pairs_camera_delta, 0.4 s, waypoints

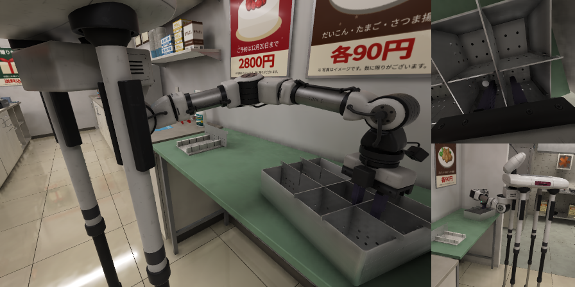R 337 152 443, 4 94 34, 32 31 -90, 30. Base. Camera 376, -4 -94 -33

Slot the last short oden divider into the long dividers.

position x=-7 y=-51 z=-8 rotation rx=+0.0 ry=+0.6 rz=-0.1 | base forward=+0 left=+0 turn_left=+0.0
